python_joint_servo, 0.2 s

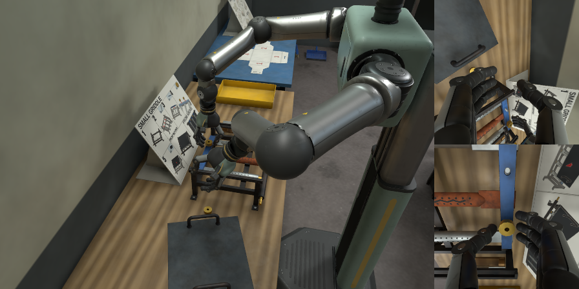R joints 82 10 -103 71 -74 -3 146, 568 -43 113, 0 -1 -100, 100 9 0, 34, tips 0 -27 145, 23 24 146, 0 25 147, -23 24 146. L joints 97 59 -122 131 -46 -48 -44, 515 251 195, 62 0 -79, 78 -18 61, 36, tips 0 28 145, 23 -25 147, 0 -26 147, -23 -26 147. Torso joints 823. Base. Camera 286 985 933, 18 -76 -62, -97 -23 -1
right.servo_j([1.434, 0.178, -1.793, 1.238, -1.300, -0.055, 2.549])
right.gripper.move(0.034)
right.move_thumb(0.000, -0.027, 0.145)
right.move_index(0.023, 0.024, 0.146)
right.move_middle(0.000, 0.025, 0.147)
right.move_ring(-0.023, 0.024, 0.146)
left.servo_j([1.686, 1.029, -2.133, 2.278, -0.809, -0.845, -0.766])
left.gripper.move(0.036)
left.move_thumb(0.000, 0.028, 0.145)
left.move_index(0.023, -0.025, 0.147)
left.move_middle(0.000, -0.026, 0.147)
left.move_ring(-0.023, -0.026, 0.147)
torso.move(0.823)
base.move(0.000, 0.000, 0.000)

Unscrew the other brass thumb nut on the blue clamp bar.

right.servo_j([1.435, 0.178, -1.794, 1.238, -1.300, -0.054, 2.547])
right.gripper.move(0.024)
right.move_thumb(0.000, -0.021, 0.145)
right.move_index(0.023, 0.020, 0.146)
right.move_middle(0.000, 0.020, 0.147)
right.move_ring(-0.023, 0.020, 0.146)
left.servo_j([1.686, 1.029, -2.133, 2.278, -0.810, -0.845, -0.765])
left.gripper.move(0.037)
left.move_thumb(0.000, 0.029, 0.145)
left.move_ring(-0.023, -0.025, 0.147)
